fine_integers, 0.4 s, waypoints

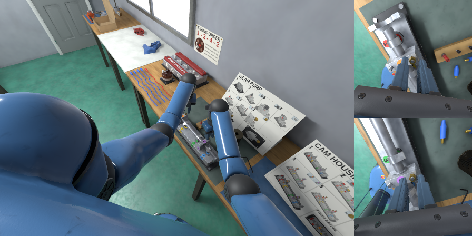R 564 121 142, 0 1 -100, 81 -58 0, 20. L 656 311 142, 0 1 -100, 50 -87 -1, 20. Base. Camera 96 39 846, 54 32 -78, 51 -86 0
56402,12083,14206,-27867,-14291,-147,1996,65577,31119,14182,-30232,-8097,-107,1997,0,0,0

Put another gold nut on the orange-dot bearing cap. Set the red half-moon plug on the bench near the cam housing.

55699,7982,17787,-27800,-13240,-1799,3596,65454,30686,16097,-27121,-13815,-1385,2297,5,-20,-1
